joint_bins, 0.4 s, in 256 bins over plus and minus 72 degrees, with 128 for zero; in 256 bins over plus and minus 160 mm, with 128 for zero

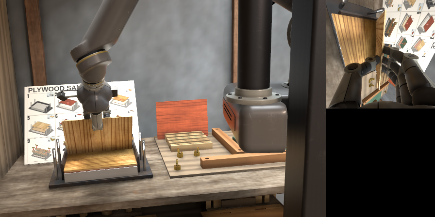R joints -62 42 11 106 -96 46 114, 411 547 1004, 63 16 -76, 74 19 65, 0, tips 0 -12 175, 30 9 177, 0 9 177, -30 8 177. Torso joints 873. Base. Camera -628 272 1265, 98 6 -21, 5 -100 -3

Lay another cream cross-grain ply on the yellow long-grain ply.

127 130 129 129 129 127 132 9 128 114 133 128 137 130 128 137 130 128 136 130 128 128 128 128
